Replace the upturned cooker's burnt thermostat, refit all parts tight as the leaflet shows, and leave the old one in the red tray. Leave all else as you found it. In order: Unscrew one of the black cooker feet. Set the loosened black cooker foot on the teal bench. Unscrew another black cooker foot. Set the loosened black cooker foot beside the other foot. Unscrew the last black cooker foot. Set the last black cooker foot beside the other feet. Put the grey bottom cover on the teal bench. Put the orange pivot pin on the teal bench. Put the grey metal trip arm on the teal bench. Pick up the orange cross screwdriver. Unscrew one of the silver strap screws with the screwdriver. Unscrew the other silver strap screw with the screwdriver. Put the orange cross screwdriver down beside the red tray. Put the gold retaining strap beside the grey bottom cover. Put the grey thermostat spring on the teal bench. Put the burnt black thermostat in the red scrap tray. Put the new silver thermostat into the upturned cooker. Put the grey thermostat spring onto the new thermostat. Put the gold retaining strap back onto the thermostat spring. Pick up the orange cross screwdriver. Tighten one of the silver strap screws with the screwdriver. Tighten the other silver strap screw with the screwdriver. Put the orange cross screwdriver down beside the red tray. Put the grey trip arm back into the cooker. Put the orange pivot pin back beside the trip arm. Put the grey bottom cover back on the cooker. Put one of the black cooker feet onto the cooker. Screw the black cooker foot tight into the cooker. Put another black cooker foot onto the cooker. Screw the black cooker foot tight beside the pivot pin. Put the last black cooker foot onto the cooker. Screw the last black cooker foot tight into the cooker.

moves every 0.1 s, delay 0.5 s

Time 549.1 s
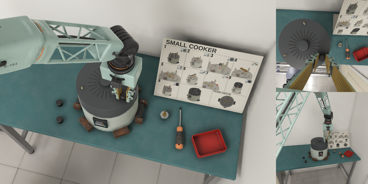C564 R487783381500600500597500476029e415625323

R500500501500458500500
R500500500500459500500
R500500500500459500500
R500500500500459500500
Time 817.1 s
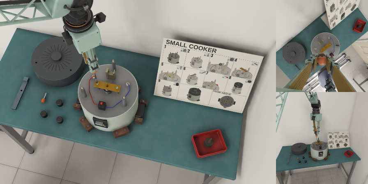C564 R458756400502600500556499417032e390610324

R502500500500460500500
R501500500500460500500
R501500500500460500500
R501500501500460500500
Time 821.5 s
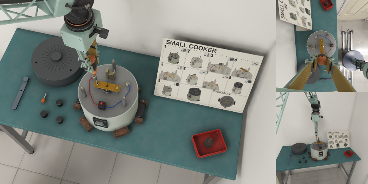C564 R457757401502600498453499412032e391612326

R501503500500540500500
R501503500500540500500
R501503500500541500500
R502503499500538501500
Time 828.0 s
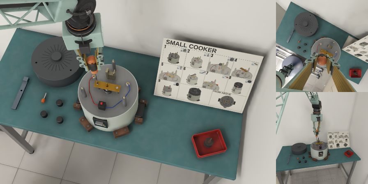C564 R458758400502600502600498504032e391610323

hold
hold
hold
R500503501499499500500
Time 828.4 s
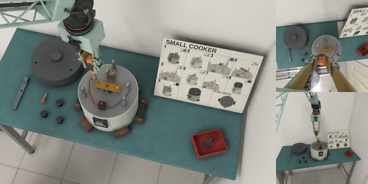C564 R458758400503600501585498447032e390610324

R500503500499497500500
hold
R501500499
R501488500
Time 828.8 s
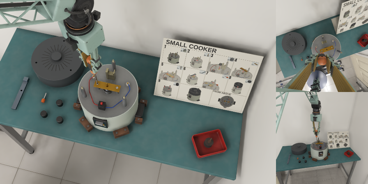C564 R458758400502600501576499435032e390610324

R501476500499497500500
R503475499499487500500
R507485499500475500500
R510494499499467501500
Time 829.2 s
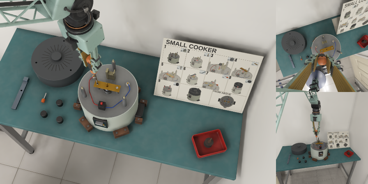C564 R457758400503600501578498437032e390610324

R511498498499463501500
R511500499500461500500
R511500498500461500500
R511499498500462500500
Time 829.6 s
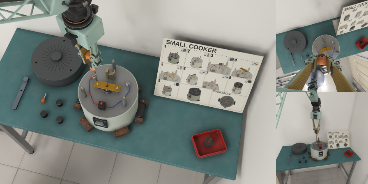C564 R458750400503600500583498444032e388608322

R511500498499461500500
R511500498499461500500
R511500498500461500500
R511500499501461500500
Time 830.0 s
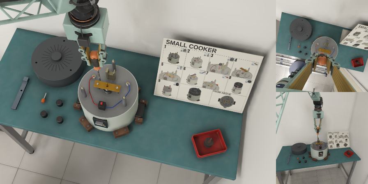C564 R463749399501600500600499494032e391610322

R511500499501461500500
R511500498500462499500
R511500498500461499500
R511500498500461500500
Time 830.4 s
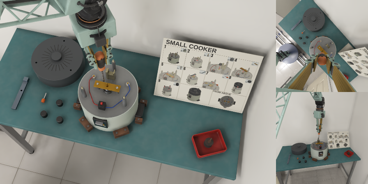C564 R467749399500600500587500550032e394611322

R511500498500461500500
R511500498500461500500
R509501499501461500500
R508504499501465500500
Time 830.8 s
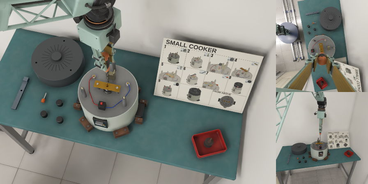C564 R472749398499600501545500589032e397613322

R507512499500477500500
R505516499500489500500
R503512500
hold
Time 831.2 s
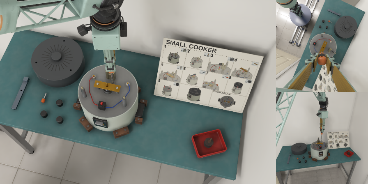C564 R477749397499600500488500599032e400615322

hold
hold
R500500500500499500500
hold
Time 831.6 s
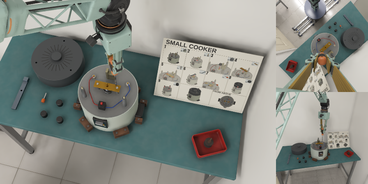C564 R479753397498600500453499588032e403617324

hold
R500500499
R500501499
R500504499
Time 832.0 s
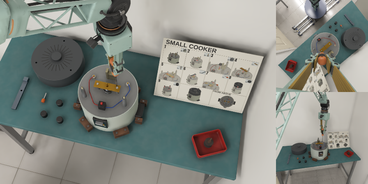C564 R480754397498600500453499588032e404618324

R500507500
R500508500
R500507500500503500500
R500504499500517500500
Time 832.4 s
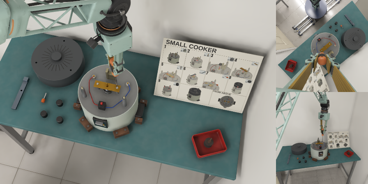C564 R480754397498600500452499588032e404618324

R500503499500532500500
R500503499500539500500
R500503499500540500500
R500503499500541500500
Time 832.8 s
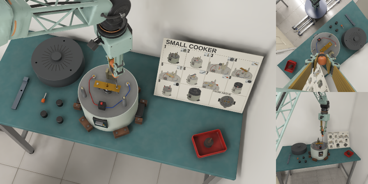C564 R480757397498600500453499588032e404618324

R500503499500541500500
R499503499500541500500
R499503499500541500500
R499503499500541500500
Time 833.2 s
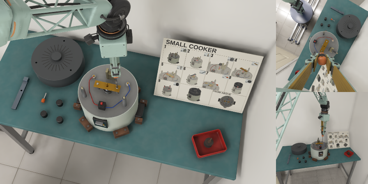C564 R480757396499600501497499600032e404618324

R499503499500541500500
R499503499500541500500
R499503499500541500500
R499503500500541500500
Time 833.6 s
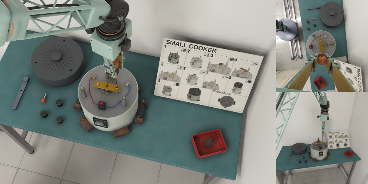C564 R479757396500600502554498584032e404617323

R499503500500541500500
R499503500500541500500
R500503500500541500500
R499503500500541500500
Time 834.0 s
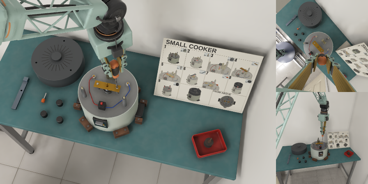C564 R479757395501600502592498538032e403616323

R499503501500541500500
R499503501500541500500
R500503501500541500500
R500503501500541500500
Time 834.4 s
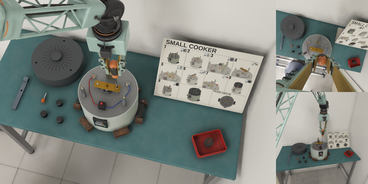C564 R478757395502600502598498479032e402616323

R499503501500541500500
R499503501499541500500
R499503501499541500500
R500503501500541500500
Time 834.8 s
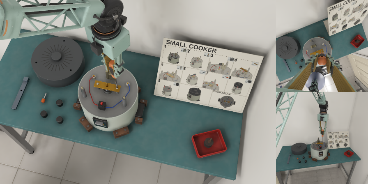C564 R478757396502600501568499427032e401616323

R500503501500540500500
R500503501500540500500
R500503501499541500500
R500503501500541500500
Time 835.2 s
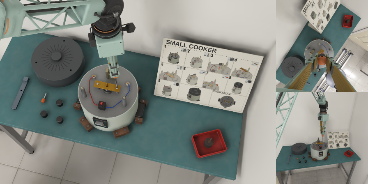C564 R478757396502600499514499401032e402617324

R501503501500541500500
R501503501500541500500
R501503501499541500500
R501503500500541500500
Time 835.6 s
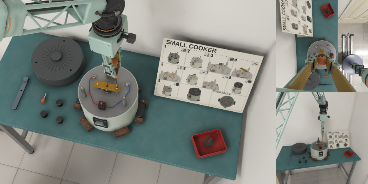C564 R478757397501600499456499410032e402617325

R501503500500541500500
R501503500500541500500
R501503501499541500500
R500503500500541500500
